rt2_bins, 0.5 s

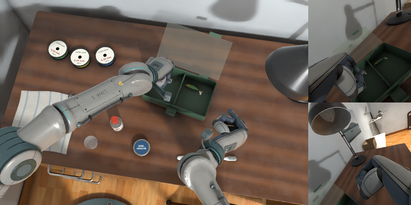R 612 -326 896, 85 23 -47, 21 -97 -9, 0, tips 22 45 80, 18 50 119, 6 36 86, -9 32 78, -20 32 71. L 690 -122 798, -4 -13 -99, -98 21 1, 0, tips 18 -36 104, 19 -58 104, 7 -32 70, -8 -29 64, -17 -31 56. Camera 329 -195 1721, 29 9 -95, 29 -96 -1

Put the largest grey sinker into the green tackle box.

0 128 128 128 128 128 128 255 128 128 128 128 128 128 128 128 128 128 128 128 128 128 128 128 122 117 119 130 103 255 128 127 127 128 128 129 128 128 128 128 128 128 128 128 128
